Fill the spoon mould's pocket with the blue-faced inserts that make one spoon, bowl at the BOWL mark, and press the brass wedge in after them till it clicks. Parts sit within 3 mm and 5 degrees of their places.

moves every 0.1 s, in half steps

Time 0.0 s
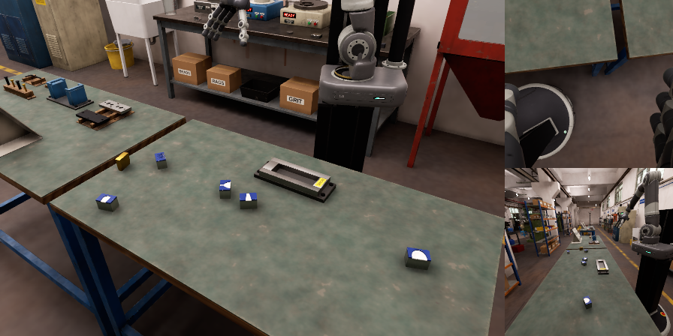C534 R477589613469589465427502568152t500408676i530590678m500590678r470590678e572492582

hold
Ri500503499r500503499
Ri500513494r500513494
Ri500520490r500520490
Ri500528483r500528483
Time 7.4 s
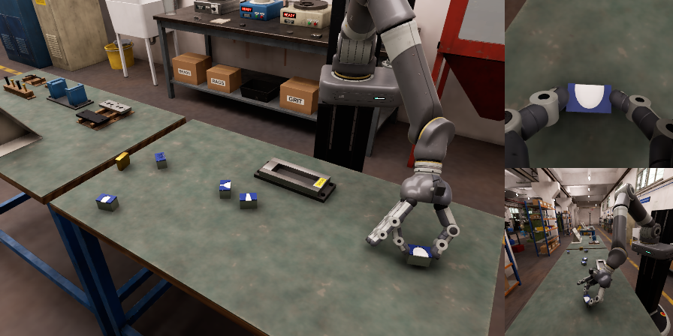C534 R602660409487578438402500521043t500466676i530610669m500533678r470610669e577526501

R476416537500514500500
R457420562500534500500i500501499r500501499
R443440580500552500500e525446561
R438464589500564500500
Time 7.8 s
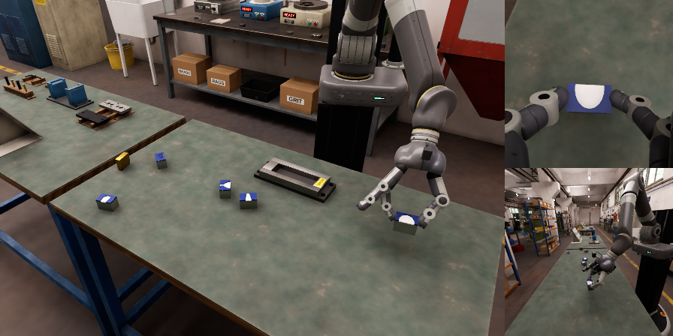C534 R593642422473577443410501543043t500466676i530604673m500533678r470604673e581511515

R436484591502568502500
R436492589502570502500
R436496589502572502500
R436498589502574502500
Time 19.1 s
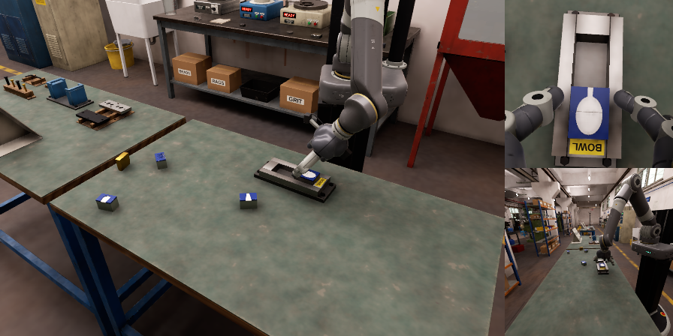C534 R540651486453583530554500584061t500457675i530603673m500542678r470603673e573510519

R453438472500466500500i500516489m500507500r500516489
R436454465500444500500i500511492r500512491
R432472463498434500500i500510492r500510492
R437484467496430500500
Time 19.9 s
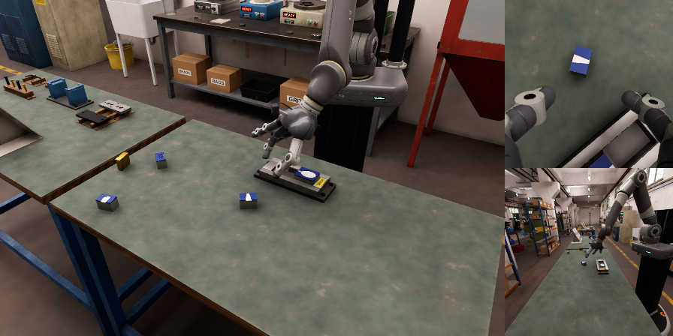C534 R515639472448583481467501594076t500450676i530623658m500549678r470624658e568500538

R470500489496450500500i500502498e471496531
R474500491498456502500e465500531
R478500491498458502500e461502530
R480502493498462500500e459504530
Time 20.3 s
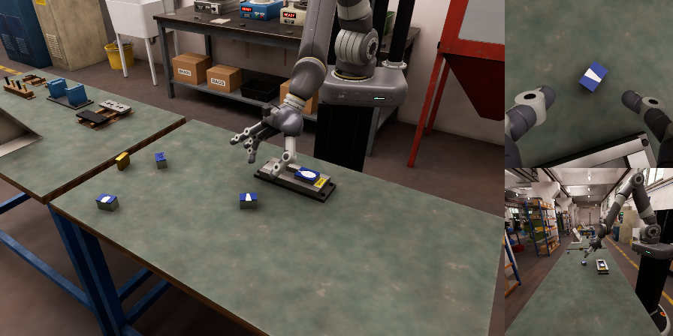C534 R509639469457582463436501577076t500450676i530623659m500549678r470624657e561500545

R482502493498464500500
R482502493496464500500
R482502495496466500500
R482502495498468500500
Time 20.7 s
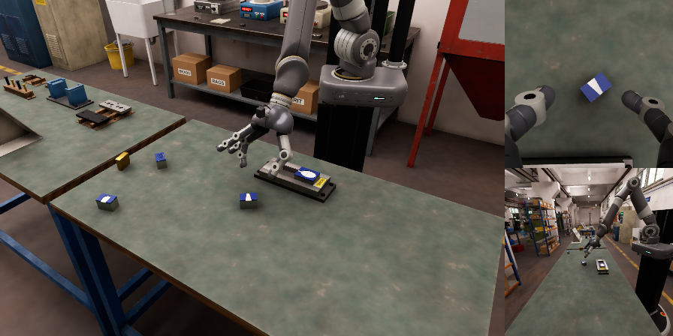C534 R505640468467581452418500557076t500450676i530623659m500549678r470624657e550502553

R484504493498464500500
R484504493496462500500
R478504495496460500500
R478510495496450500500
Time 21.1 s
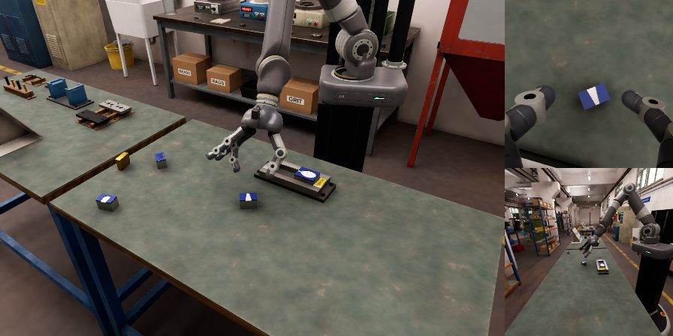C534 R502640466480581445406500534076t500450676i530623659m500549678r470624657e536508564

R478518493494444500500
R478526495494452498500
R484530497496464498500
R494528496498480498500
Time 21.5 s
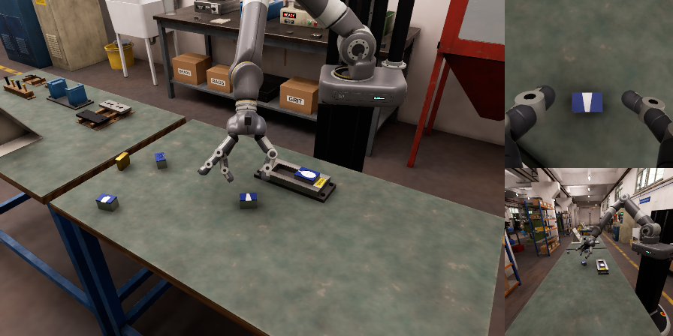C534 R498646465503579439400500494076t500450676i530623659m500549678r470624657e518523575

R498522498
R498512500500500500500
hold
hold
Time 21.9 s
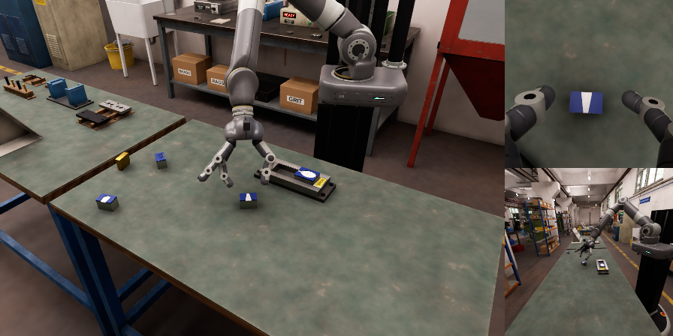C534 R498648465505579439400500492076t500450676i530623659m500549678r470624657e515526576

R502514500t500505500i500502498m500495500
R504528500
R504536500t500505500m500495500
R504540500t500505500m500495500
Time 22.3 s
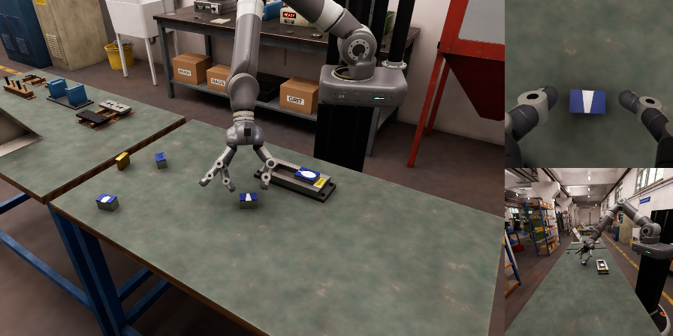C534 R498653465505579439400500492069t500453676i530622659m500545678r470624657e513529574

R502538500t500505500m500495500
R500534500t500505500m500495500
R500526500t500505500m500495500
R500516500t500505500m500495500
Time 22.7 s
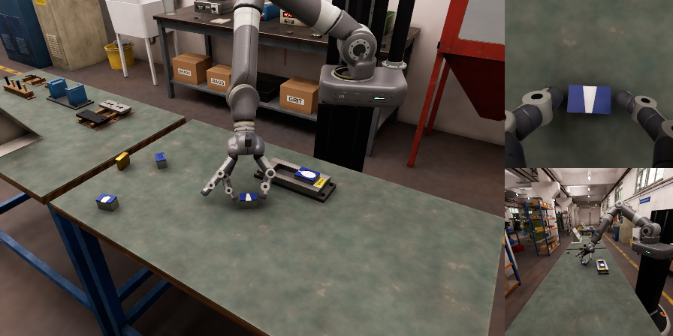C534 R498661464505579439400500492057t500459676i530622660m500539678r470624657e509535573

R500508500t500505500m500495500
Rt500505500m500494500
Rt500505500m500494500
Rt500505500m500499500
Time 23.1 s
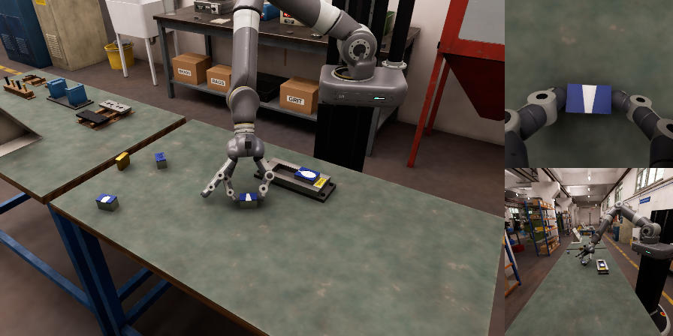C534 R498662464505579439400500492047t500464676i530622660m500534679r470624657e509536573

Rt500505499m500492498r500499501
Rt500514496i500499501m500477493r500495505
R500496500t500522493i500495504m500464487r500493506
R502486500t500524492i500492506m500462485r500492506
R502468502t500525492i500491507m500462485r500491507
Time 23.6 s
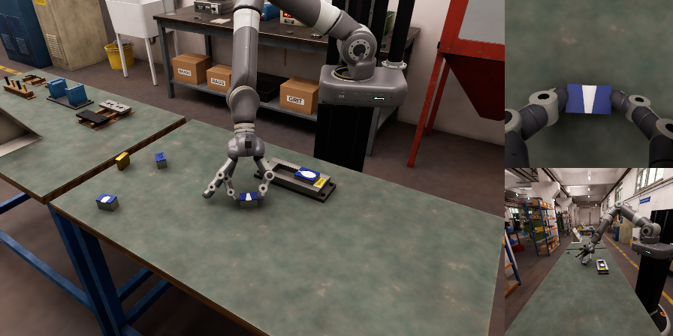C534 R498661464505579439400500492043t500465676i530617664m500532678r470616665e509535573

R506442506500502500500i500492506r500494504
R512420511500506500500i500492505r500497502
R527420521500524500500i500496503
R539432528500544500500i500496502r500502499
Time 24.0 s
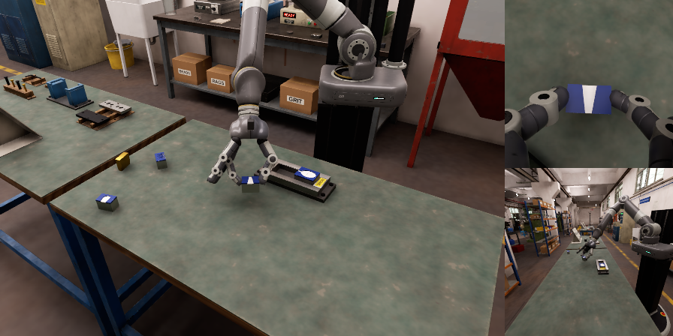C534 R501647467500579439400500501043t500466676i530608670m500532678r470606672e520521576

R545456532500558500500i500496502
R545476532500566500500i500498501
R541488530500566500500i500496502
R537492524500560502500i500495502
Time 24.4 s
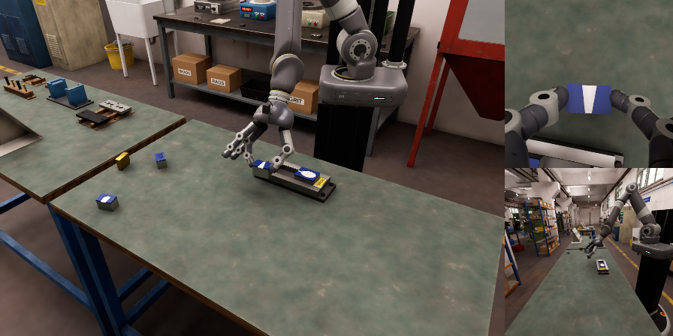C534 R510640474472579445412501547043t500466676i530604672m500532678r470608670e541504567

R533496523500556502500
R529496521502554500500i500496502
R529498521502554500500i500495502
R529498519502554500500
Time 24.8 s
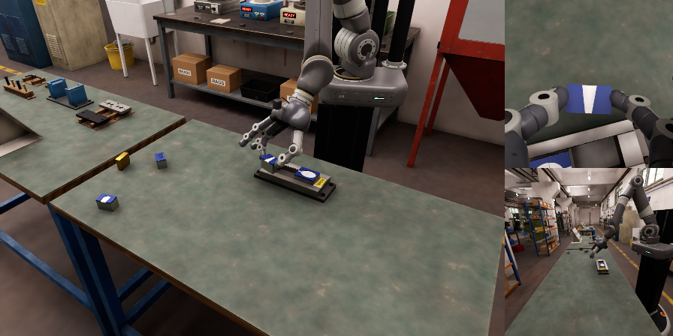C534 R517640480452579462439501579043t500466676i530598675m500532678r470608670e556499555

R529500519502554500500
R529500517502556502500e508510456
R531500517502560502500
R531502519502564500500
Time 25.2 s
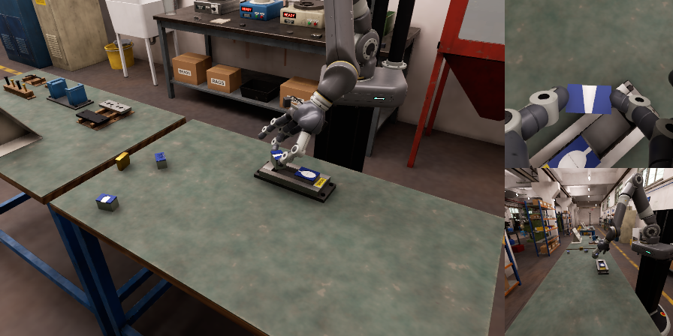C534 R523640485440579486479501598043t500466676i530595676m500532678r470608670e559501545

R531504519502568500500
R531508519502570500500
R529514519502568500500e485532441
R525522517502562500500
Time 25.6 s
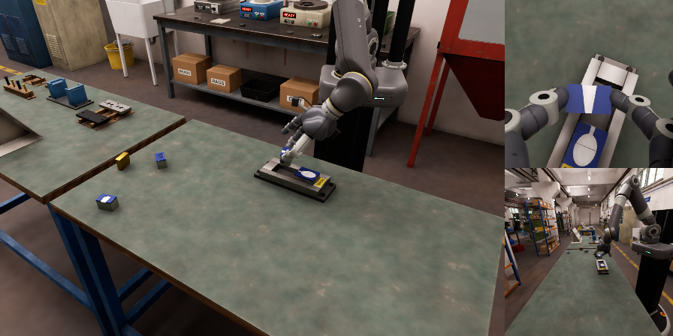C534 R529641490441579518530501595043t500466676i530595676m500532678r470608670e559506533

R519532513502548500500
R512536509500534500500
R508532506500516500500
R504522502
